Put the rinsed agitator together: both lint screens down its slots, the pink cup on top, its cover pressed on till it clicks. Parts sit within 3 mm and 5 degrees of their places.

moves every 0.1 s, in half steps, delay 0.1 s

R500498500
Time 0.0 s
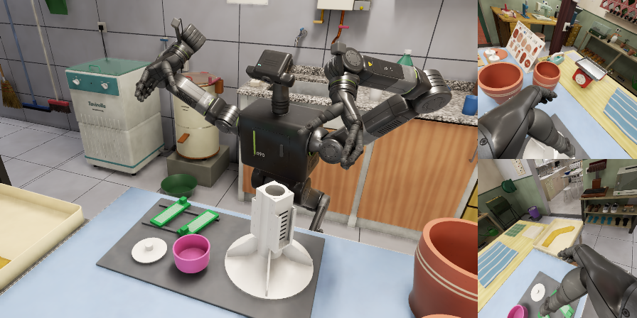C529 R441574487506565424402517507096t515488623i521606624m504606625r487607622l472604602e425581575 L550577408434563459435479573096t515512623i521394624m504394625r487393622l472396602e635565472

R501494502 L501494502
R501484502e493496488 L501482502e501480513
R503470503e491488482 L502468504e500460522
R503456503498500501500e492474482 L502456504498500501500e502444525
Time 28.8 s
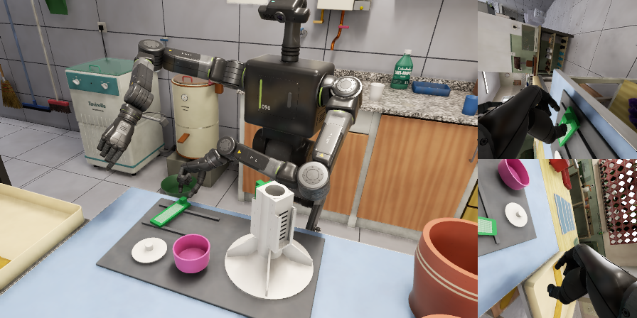C529 R405625467449586494510499401020t514522624i516571625m506543574r490540566l479539560e419563569 L458663484464577447583501445017t515475624i515431626m506456574r490460566l479461560e561629452

L496518491t500495500i500506500
L498510494t500495500
L501504497t500496500i500506500
Lt500496500i501506500
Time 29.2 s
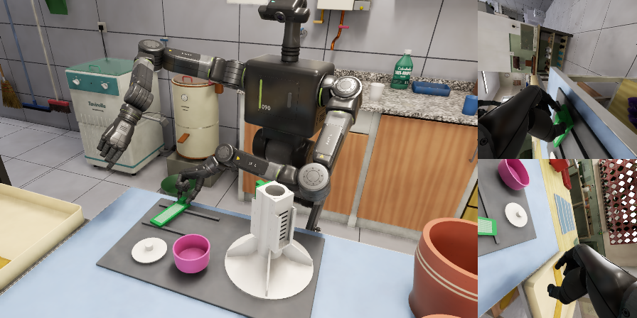C529 R405625467449586494510499401020t514522624i516571625m506543574r490540566l479539560e419563569 L457668482464577447583501445011t515472624i515435626m506456574r490460566l479461560e562630453

Lt500496500i501506500
Lt500499500i500503499
Lt501494498i501507497m500500499r500500499l500500499
Lt501488496i502512495m500500497r500500497l500500497
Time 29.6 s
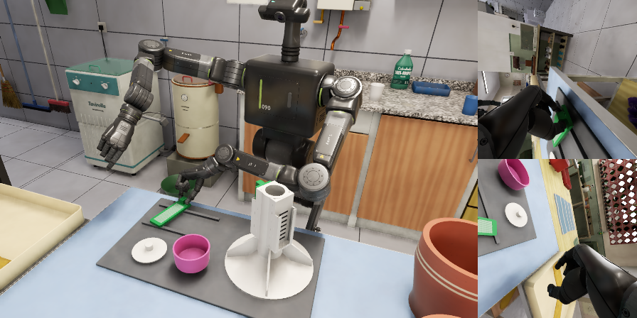C529 R405625467449586494510499401020t514522624i516571625m506543574r490540566l479539560e419563569 L457668481464577447583501445007t515470625i516440626m506456574r490460566l479461560e562630453

Lt502485495i503514495l501500497
Li502513496m500500497r500500497
Lm500500497r500500497l501499498
L503494501m500500497l501500498
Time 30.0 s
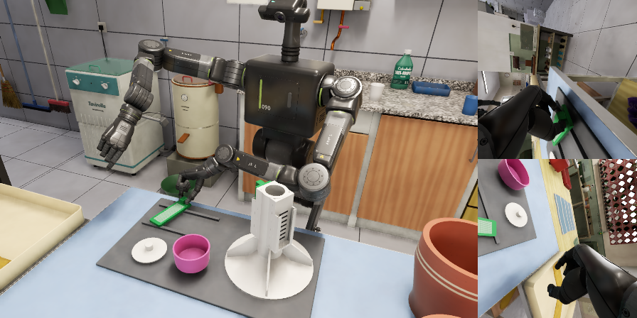C529 R405625467449586494510499401020t514522624i516571625m506543574r490540566l479539560e419563569 L457668481464577447583501445005t515468624i516441625m506456571r490460563l479461557e562630453

L502486499i502514495m500500497r500500497l500500498
L502472495m500500497l500500498
L502460488498500501500m500500497r500499497l500500498
L503452481
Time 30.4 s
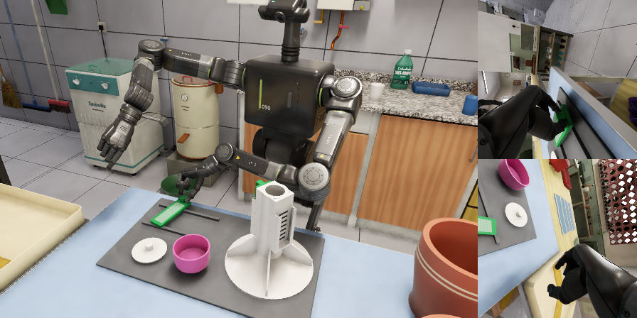C529 R405625467449586494510499401020t514522624i516571625m506543574r490540566l479539560e419563569 L457667481464577447583501445005t515468624i516441625m506456568r490460560l479460554e561629452

L502452478m500500497l500499498
L502460478
L502472484m500499497r499499499
L502484490
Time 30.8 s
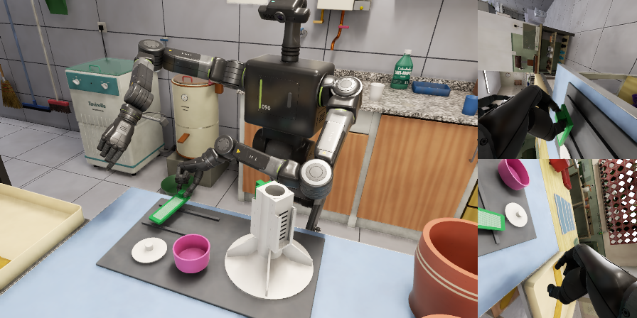C529 R405625467449586494510499401020t514522624i516571625m506543574r490540566l479539560e419563569 L457657477464577447583501445005t515468624i516441625m506456564r490459557l479459552e561624449

hold
Lr500499499l500499499
hold
hold
L502484495502498499500
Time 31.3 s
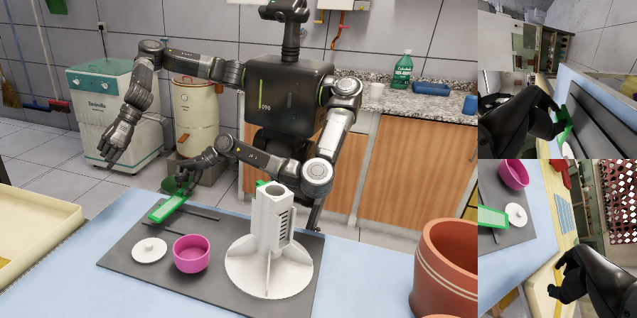C529 R405625467449586494510499401020t514522624i516571625m506543574r490540566l479539560e419563569 L457656475464577447583501445006t515468624i516441625m506455562r490458556l478458551e561623448

L502466484504496498500e493474488
L500438468509490496500e491458478
L501420454515482494500
L502406443520476492500
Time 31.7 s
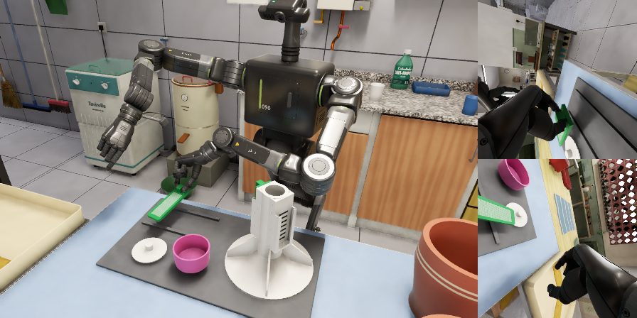C529 R405625467449586494510499401020t514522624i516571625m506543574r490540566l479539560e419563569 L457647471468580449586502449006t515468624i516441625m506455562r490458556l478458551e561619445

L504404438521472489500
L507402434526470489500
L508404436527470491500
L513404432527470491500
